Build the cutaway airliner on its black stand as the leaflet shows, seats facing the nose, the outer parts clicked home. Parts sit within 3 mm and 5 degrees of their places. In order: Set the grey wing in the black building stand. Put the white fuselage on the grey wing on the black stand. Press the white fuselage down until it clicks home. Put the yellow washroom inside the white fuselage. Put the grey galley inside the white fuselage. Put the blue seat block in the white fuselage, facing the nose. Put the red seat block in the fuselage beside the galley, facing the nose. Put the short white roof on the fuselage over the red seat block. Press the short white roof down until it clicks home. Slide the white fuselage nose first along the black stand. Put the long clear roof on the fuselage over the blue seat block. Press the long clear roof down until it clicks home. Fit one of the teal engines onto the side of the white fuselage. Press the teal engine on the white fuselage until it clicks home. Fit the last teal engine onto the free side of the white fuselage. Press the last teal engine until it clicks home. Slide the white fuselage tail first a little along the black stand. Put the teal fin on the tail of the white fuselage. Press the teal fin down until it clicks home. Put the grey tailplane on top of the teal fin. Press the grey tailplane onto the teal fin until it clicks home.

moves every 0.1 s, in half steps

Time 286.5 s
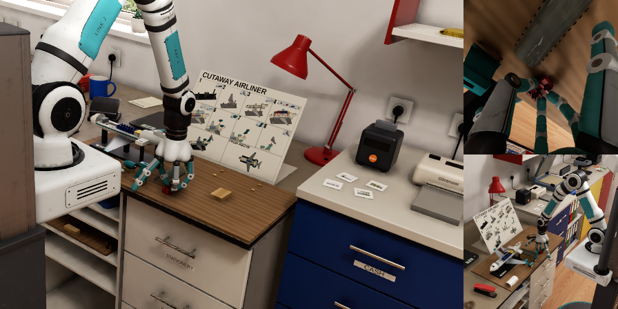C523 R479657554500600500577500436023t500480645i607465634m509517645r490517645l393466634e450507511

R500486498i494502505m498491496l506502505
R500480498i494502505m499490497r501491497l506502505
R498472498i494502504l506502504
R500464498
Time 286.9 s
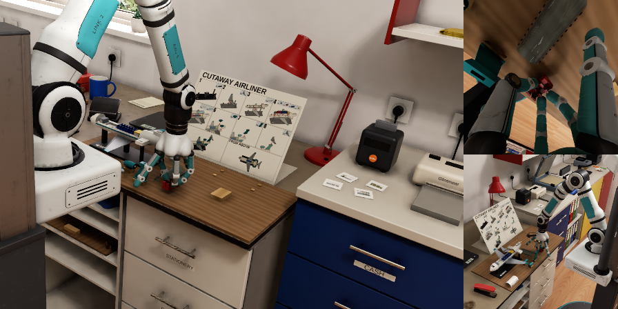C523 R479652554500600501577500436023t500479646i599467640m510516645r490516645l400468640e448504509

R500464498
R500470498t500513493i497502502m500490496r500491496l504501502
R500480498i495502503l505501503
R500490498l506502503
